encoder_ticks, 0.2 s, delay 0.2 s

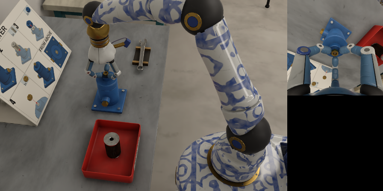R joints 38 31 15 85 -10 66 -112, 507 -241 147, -1 -2 -100, -2 100 -2, 24, tips 0 -20 133, 18 11 133, -18 10 132. Torso joints 528. Base. Camera 281 442 861, 8 -64 -76, -99 -13 0
2483,2396,2220,3017,1936,2794,773,24,0,-20,133,18,11,133,-18,10,132,528,0,0,2048

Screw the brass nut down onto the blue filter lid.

2531,2404,2288,3018,1899,2798,470,14,0,-15,133,14,8,133,-13,7,132,528,0,0,2048
